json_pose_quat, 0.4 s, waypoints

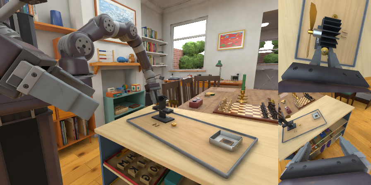R 371 53 277, 36 70 -62, 88 -47 -3, 94. L 126 642 110, 37 -9 -93, -21 -98 1, 24. Base. Camera 586 -56 326, -65 74 -18, 76 65 -3
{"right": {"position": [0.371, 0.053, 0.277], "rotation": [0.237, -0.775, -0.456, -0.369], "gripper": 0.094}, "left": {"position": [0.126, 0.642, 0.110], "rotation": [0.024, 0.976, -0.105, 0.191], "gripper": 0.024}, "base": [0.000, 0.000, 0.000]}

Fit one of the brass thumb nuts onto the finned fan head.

{"right": {"rotation": [0.237, -0.775, -0.455, -0.369]}, "left": {"position": [0.126, 0.642, 0.107], "gripper": 0.022}}
